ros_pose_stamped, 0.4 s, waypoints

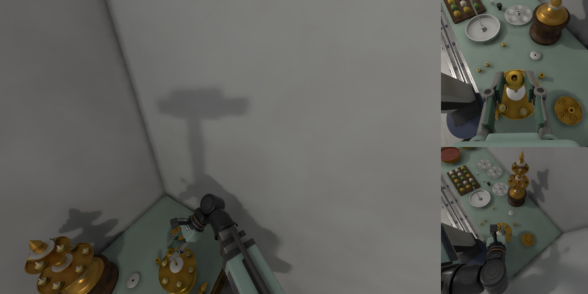R 144 495 285, -68 36 -64, 47 88 0, 33. Base. Camera 31 216 909, 71 43 -56, 52 -85 0
pose: {position: {x: 0.1441, y: 0.4951, z: 0.2849}, orientation: {x: -0.219, y: -0.879, z: -0.100, w: 0.412}}
gripper: {position: 0.0326}
base: {forward: 0.0000, left: 0.0000, turn_left: 0.000}

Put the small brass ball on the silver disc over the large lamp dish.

pose: {position: {x: 0.1436, y: 0.4941, z: 0.2081}, orientation: {x: -0.219, y: -0.879, z: -0.099, w: 0.411}}
gripper: {position: 0.0197}
base: {forward: -0.0001, left: 0.0000, turn_left: 0.000}
